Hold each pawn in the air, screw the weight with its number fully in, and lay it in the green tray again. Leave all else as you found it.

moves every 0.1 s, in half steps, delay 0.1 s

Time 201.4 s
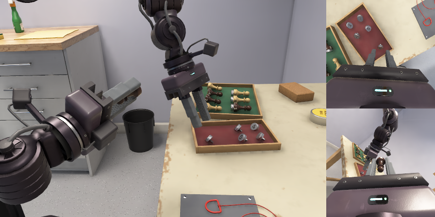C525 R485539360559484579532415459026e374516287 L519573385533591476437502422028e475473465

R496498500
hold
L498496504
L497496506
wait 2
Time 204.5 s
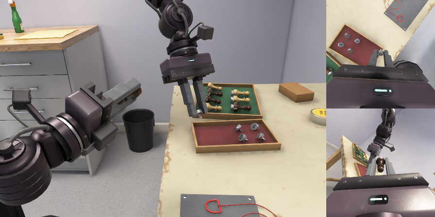C525 R485539359559484579533415458026e374516287 L515563381517585451409494459018e469467470

R500498502 L453428488472580499500
R504498504 L451426488472582499500
R509496513 L451426488474582499500
R515494524 L451428486474582499500
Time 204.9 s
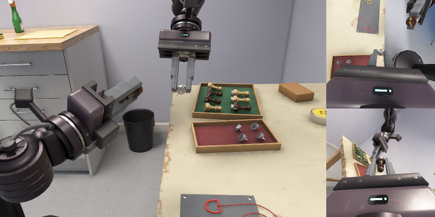C525 R486539361559484579533415458026e374516287 L505547379483573434402493519018e463458472

R521492531 L455438487478570499500
R522492533 L465460486484544500500
R519492530 L476480485492522501500
R512494521 L483494490
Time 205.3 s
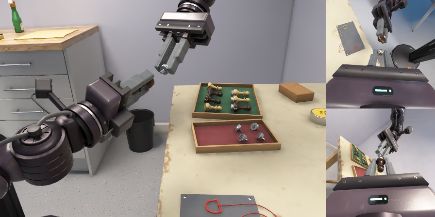C525 R491538367559484579533415458026e379517292 L497536376455565438419500559018e467456466

R505494511 L491498493
R500496504e509496507 L495498495
Re507496505
hold
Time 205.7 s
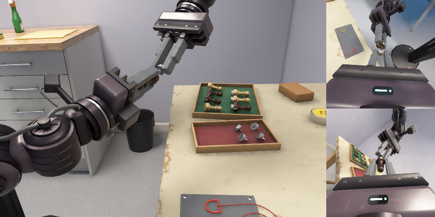C525 R492537369559484579533415458026e382516294 L496536374454564439420500560018e468456465

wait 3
L496498500
hold
hold
L493500493498502500500
L489502487498504500500
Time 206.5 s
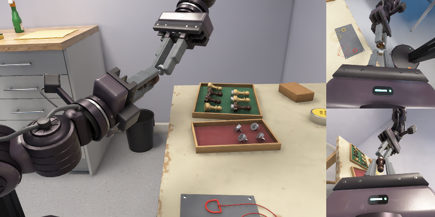C525 R493537369559484579533415458026e382516294 L496536374454564439420500560018e468456465

L489502489
L491498493
L493498495
L492498497
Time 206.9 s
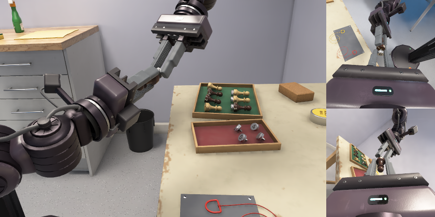C525 R493537369559484579533415458026e382516294 L495537372453564439421500561018e469457464

L492498497
R498498502505500505500 L492498497
R498498502530492538500
R498498504556486571500 L492498497
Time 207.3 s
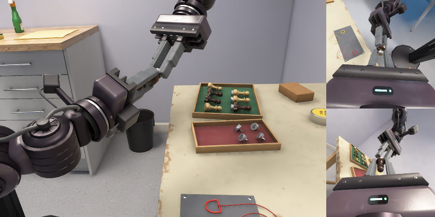C525 R492537369560484579534416457026e381516294 L494537371453564439421500561018e469457464

R498498504568482587500
R498496504572482589500
R498496504572482589500
R500498504572480589500
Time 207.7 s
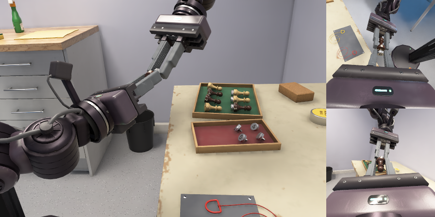C525 R492537369560483578575477438026e377523294 L494537371453564439421500561018e469457464

R500498504572480591500
R498498504570482591500
R498498504570482591500
R498498504572482589500 L494498497500500500500
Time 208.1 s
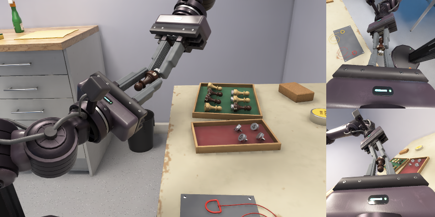C525 R492537369561482577569559459026e374531297 L494537371453564439421500561018e469457464

R497498506572482589500
R497498506572480589500
R497498506572480591500 L496498500
R497498506572480591500
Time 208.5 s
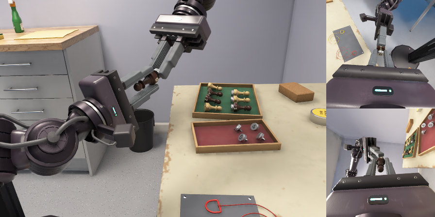C525 R493537369562482577514598511026e372538302 L494537371452564440421499562018e469457464

R497498506570482589500
R497498506570482589500
R498496504572480589500
R498496504572480589500
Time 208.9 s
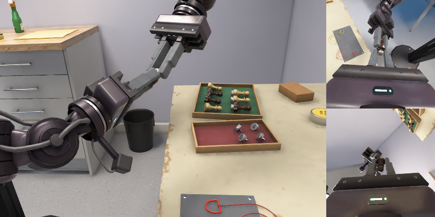C525 R493537369563484576449566555026e371543309 L494537371452564439421500562018e469457464

R498496504572482591500
R498498504572482591500
R498498504572482589500 L494500499
R498498504572482589500
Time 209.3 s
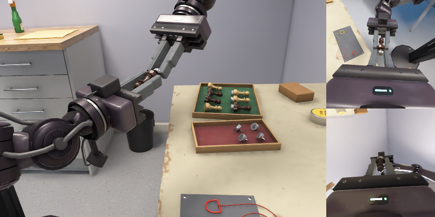C525 R492537369562486577421485560026e373546317 L494537371452564439421500562018e469457464

R498496504572482589500 L496498502
R498496504567484584500 L498498504
R498498504540490553500 L499498506
R498498502514498518500 L501496506
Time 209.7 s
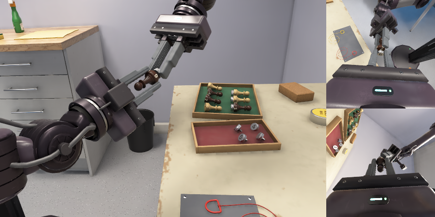C525 R492537369560485578450416523026e376547325 L494537371452564439421500562018e469457464

hold
hold
hold
L500498504500500498512
hold
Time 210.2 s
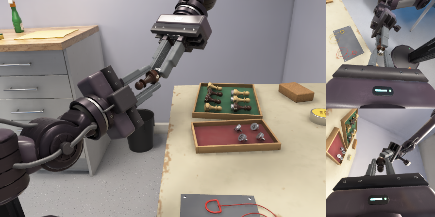C525 R493537370561485578457411517026e376547326 L495537371452563439421500562018e469457464

hold
hold
hold
hold
R498498500484504478500 L496498500508484521500
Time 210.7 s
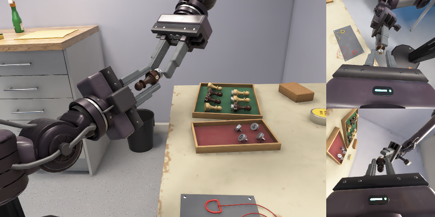C525 R492537369561485578457411517026e376548326 L495537372453564439421500562030e469456464

R498498500454510442500 L496498500519458559500
R498498500435516420500 L496498500528442586500
R498498500432518411500 L496498500533442594500
R496498500432518411500 L494498499535448597500
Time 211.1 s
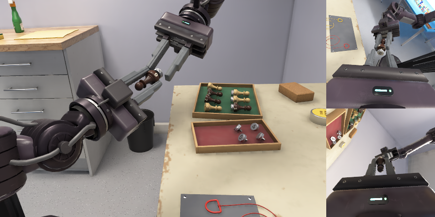C525 R493537369561486578431442543026e375547321 L495537372447552433415461537030e471467468

R496496500430520411500 L494496499537454601500
R496496500432520413500 L494496501539462601500
R496498500433518416500 L494498503537470597500
R496498500435516416500 L492498503541476593500
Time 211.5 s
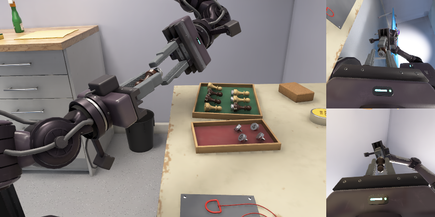C525 R493537369562485577427523564026e372545314 L495537371441529425464407493030e472486471

R496498500433518416500 L494496503554478593500
R496496500432520413500 L494496503564480590500
R496496500430518411500 L494496503566480588500
R498498500430518411500 L494496503566482586500
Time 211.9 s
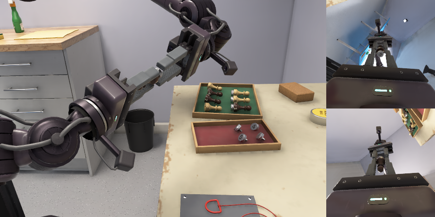C525 R493537369562484576473587541026e371541307 L495537371439516422535417456030e471489472

R498498500430518411500 L494496503568482587500
R496498500430520409500 L494496503568482587500
R496496502432518411500 L494494503566482586500
R496496502432518411500 L494496503568482589500
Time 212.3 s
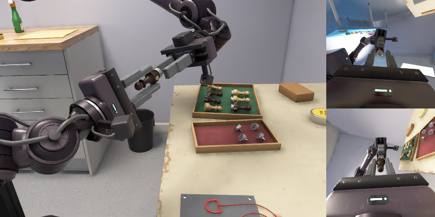C525 R493537369562482577540591488026e373535300 L495537371440516422577486438030e471490472

R496498500430518411500 L494496503568482589500
R496500500430520411500 L494496503568482587500
R498498502430520411500 L494496503568482589500
R498498502430518411500 L492496503570482591500e502492498
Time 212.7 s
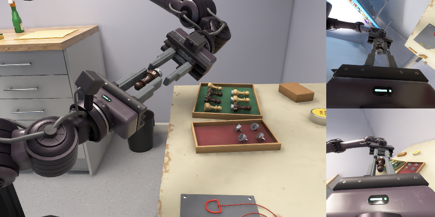C525 R492537369561482578579528445026e375528296 L495537371440516422566565463030e471490472

R496498502430518411500 L491496505570482591500e502490498
R496498500432518411500 L493496505565484584500e500494496
R496498500432518411500 L494494503553486567500
R498498502442516427500 L492498503537490547482
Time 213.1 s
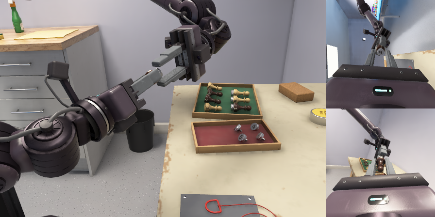C525 R492537369560483578560445442026e379520294 L495537371439516422509599513030e471489472

R498496502468508460500 L494494503516494522500
hold
hold
hold
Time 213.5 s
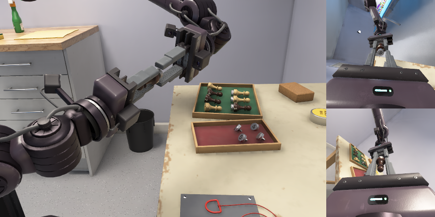C525 R492537370560484579532415458026e381517293 L495537371440516422487595529022e471491472

hold
R496498500511498513500 L494496503490504485500
R496498500539490549500 L494496503461510451500
R496498500561484578500 L492496503441516423500e500492498
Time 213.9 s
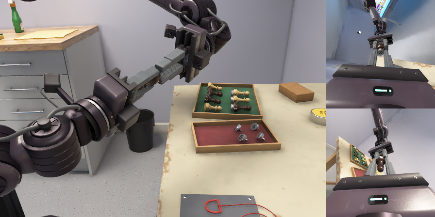C525 R493537369560484579536418456026e381517293 L495537371439516422491596526019e471490472

R496496500568482587500 L492496503432518411500e500494498
R496496502570482587500 L491496505432518409500e500498500
R496496502570482587500 L493498505432518409500e500498498
R498494500570480587500 L496498504430518409500
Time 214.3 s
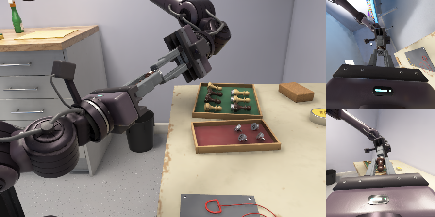C525 R492537369560483578576484438026e377524295 L495537371439515422551583476019e471490472

R496496500572480589500 L496500502430516409500e500498498
R496494502572482587500 L496498504432516409500e500504500
R496494504570482587500 L496498504432516409500
R496494504570480587500 L496498504432516409500e500500500
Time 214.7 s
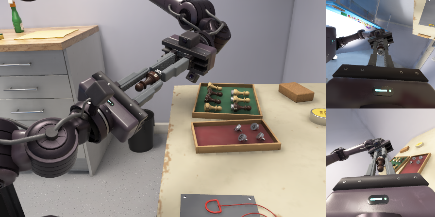C525 R493537369562483577566565462026e374532298 L495537371439515422579511440019e471489472

R494494503572480587500 L498498504432516408500
R493494505572480587500 L498498504430516407500e500498500
R493494505573480585500 L498498502430516409500e500500498
R493494505573480585500 L498498502430516409500
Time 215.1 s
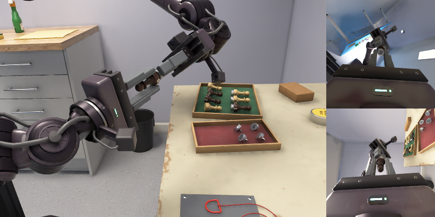C525 R493537369563484576507599515026e372538303 L494537371439515423549431447019e471489472

R493496505572478587500 L498500502430516409500
R493496505570478587500 L498498502430516409500
R493496505570480587500 L498498504432516409500
R493496505570480589500 L498496504432516409500
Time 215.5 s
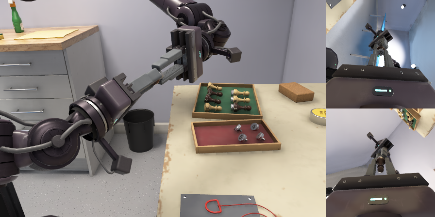C525 R493537369563484576445560558026e372543310 L494537371439515422484401494019e472486471

R493498505570478589500 L498496502432516409500
R493500505570480587500 L498496502430516409500
R493500505570480587500 L498496502430518409500
R494500503570480589500 L496496502430518409500
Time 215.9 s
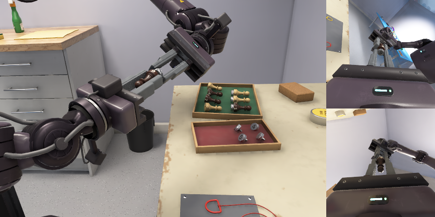C525 R493537369562485577422478559026e373547318 L494537371439516422430443543019e473482469

R496500504570480589500 L496496502430518409500
R496500504560482573500 L496494502441516423500
R496500504532490540500 L494494501469510458500
R496500502
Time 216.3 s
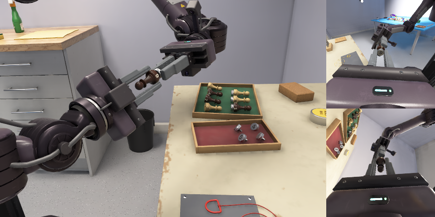C525 R493537369561485578452415521026e376548325 L495537371440516422425522562019e475479466

L494494501
hold
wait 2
L494494501
hold
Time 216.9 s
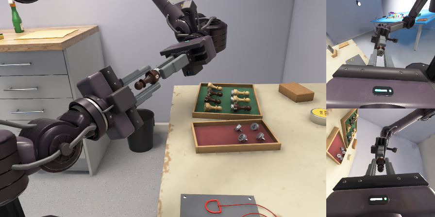C525 R492537369561485578457411517025e376548326 L495537371439516422427528563019e476479465

hold
L494494501500500500512
hold
R498502502498500500500
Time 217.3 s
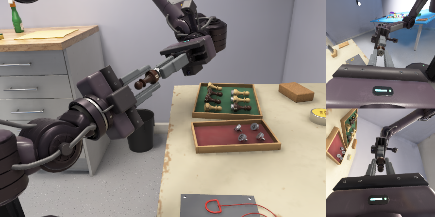C525 R492537369561485578457411516026e376548326 L495537371439517422427528563019e475478465

hold
hold
hold
R498496500498500496500 L496498504502500504500
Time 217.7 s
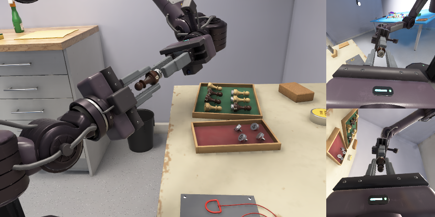C525 R492537370560486578457411517025e376548326 L494536371439517422427528563031e475478465

R498496500475506469500 L496498504523494531500
R498498500447514433500 L496498504551486566500
R496498500434518414500 L494496501567482584500
R496496498430518411500 L494496501570482589500
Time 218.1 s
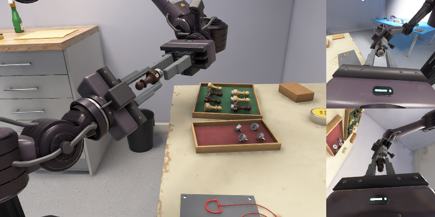C525 R493537370561486578438430535025e375547323 L495537371439516422421496561031e474480467

R496496498430518411500 L494496501570480589500
R496498500430518411500 L496496502570480589500
R496498502430518411500 L496496504570482589500
R498496500430520411500 L496498504568482589500
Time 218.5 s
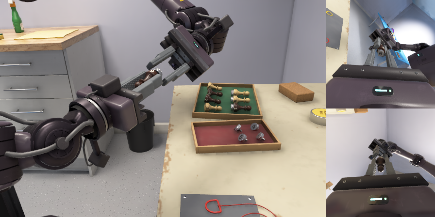C525 R493537369562486577423509563025e373545315 L494536371440516422444421527031e472482470

R498498500430520411500 L496498504568482589500
R496498500430520413500 L494496503570482589500
R496496500430518413500 L494494503570482587500
R496498500430518411500 L494496503570482587500
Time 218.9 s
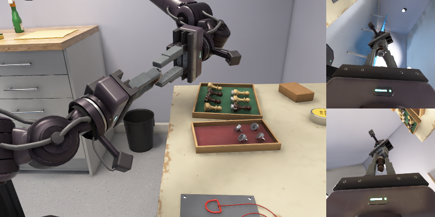C525 R493537369563485576465582546025e371542308 L495537371439515422509404474031e471487472

R496498500430518409500 L494496503570482589500e500514500
R496498502432520411500 L494496503568482589500
R496496502432520411500 L491496505568482589500
R496496500430518411500 L491494505570482589500
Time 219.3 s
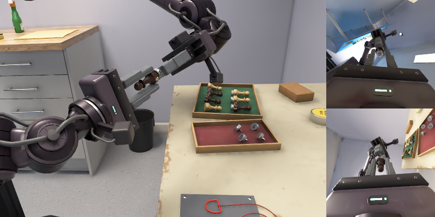C525 R493537369563483576532595495025e372537301 L495537371439516422566456439031e471491472

R496498500430518411500 L492496503570482589500
R498498500430518411500 L492496503570482589500
R498498500430518411500 L492496503568482589500e505530491
R496498502430518411500 L492498503568482587500
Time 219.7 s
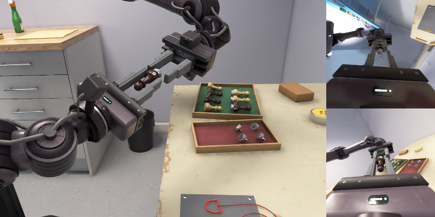C525 R492537369561482577576539448025e374530297 L495537371439516422576541449031e471495472

R496498502432518411500 L492498503568482589500
R496498502432518411500 L492496503570482589500
R498498502430518411500 L492496501570482589500e506522487
R498498500432518413500 L492496501566484586482e505510489
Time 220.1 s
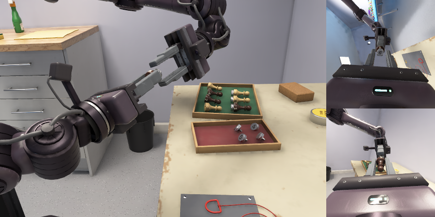C525 R492537369559482578566455440025e378522294 L495537371440516422530595496031e472503469

R496498500455512440500 L492498501544488557500e502506496
L492496501518496522500
hold
R496498500500500500500
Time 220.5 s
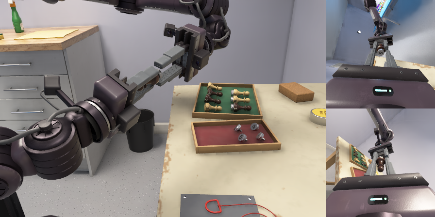C525 R492537369559483579532415458025e381517294 L495537371439516422487595530024e472505468

hold
R498500500502500502500 L494498501496500496500
R498498500525494531500 L494496501475506469500
R496498500553486567500 L494496501447514433500
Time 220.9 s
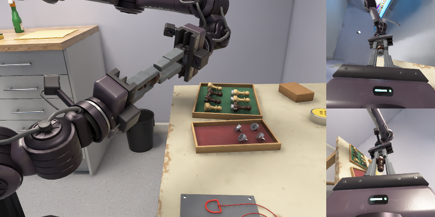C525 R492537369559483579532415457025e381517294 L495537371439516422488595529018e472504468

R496498500567482584500 L494496499433518416500
R496498500570482589500 L494496499430518411500
R496498502570482589500 L494496501430518411500
R496498502570482587500 L494496501430516411500
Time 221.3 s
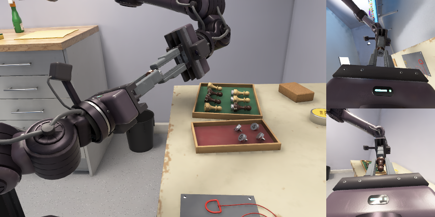C525 R493537369560482578574474437026e377524295 L495537371439516423545588483018e472498470

R496498502570482587500 L494496501430516411500
R496498502570480589500 L494498501430518409500
R496498502570480589500 L496496502432518409500
R496498504570482587500 L496496502432516411500
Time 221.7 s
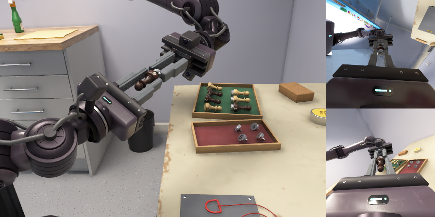C525 R493537369562482577570557457026e374532298 L494537371439516422579521442018e471493472

R496498504570482587500 L496496502430516411500
R496498504570480589500 L496496502430516409500
R496498504570480589500 L496498500430516409500
R498498502570482589500 L496498500430516411500e505486495
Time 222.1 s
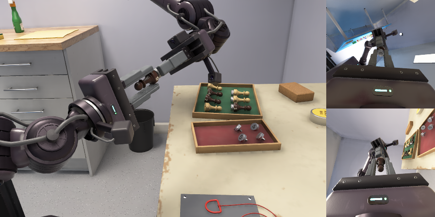C525 R493537369563483576516598508026e371538303 L494536371439516422556439444018e471487472

R498498504570482587500 L496498502432518411500
R496498504570482587500 L496498502432518411500
R496496504570480589500 L496496502430516409500
R496498504570480587500 L496496502430516409500
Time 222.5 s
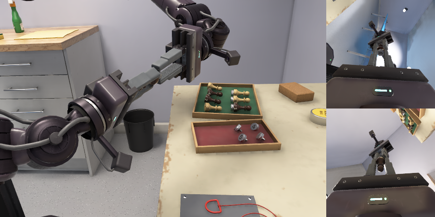C525 R493537369563486576451569554025e371543309 L494537371439516423492401486018e472483470

R498498504572482587500 L496496502430518409500
R498498502570482589500 L496498500432518411500
R498498502570480589500 L496498500432518411500
R498498502570480589500 L496496502430518411500
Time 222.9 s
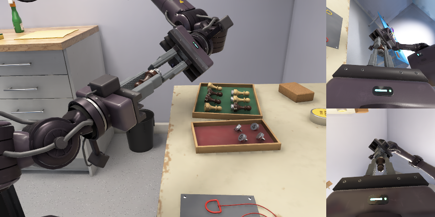C525 R492537369562486578421489561026e373546317 L494537371439516422434435538018e474480468

R498498502570482589500 L496498502430518411500
R498500502566484586500 L494496501434516412500
R496500502546490558500 L494496501455510440500
R496498500518496522500 L494496499482504478500
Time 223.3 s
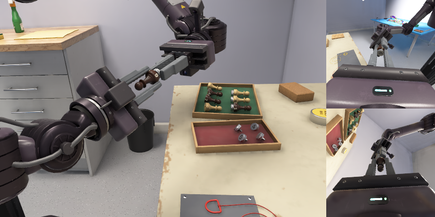C525 R492537369559486579448418524026e376546324 L494537371440516422424516563018e476478465

hold
L496496500500500500500
L494496501
L494496501
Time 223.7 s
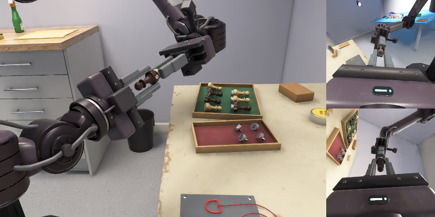C525 R492537369559485579457411516025e377547325 L494537371439516422427528562018e476478464

L494496501500500500512
hold
hold
hold
hold
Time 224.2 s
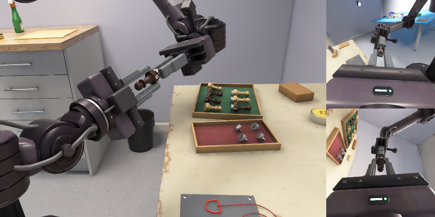C525 R492537369559485579456412516025e377547325 L494537371440516422427528562019e476477464

R498498500
R498498500498500496500 L496496502502500502500
R498496500475506469500 L496496502525494531500
R496496500447514433500 L496498502553486567500
